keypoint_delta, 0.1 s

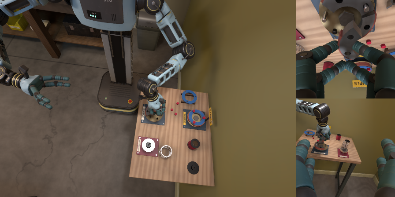R -313 599 303, 97 7 -25, -22 -29 -93, 112, tips 19 -66 131, 19 66 131, -19 66 131, -19 -66 131. L 136 807 320, 40 91 -15, 37 0 93, 17, tips 19 16 130, 19 -17 131, -19 -5 126, -19 5 126. Base. Camera 906, 8 90 43, 100 -9 0

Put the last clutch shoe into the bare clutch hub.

R500500500500500500500500500 L490504471496500507516499532t500481491i500531481m500517489r500483489 B500500500
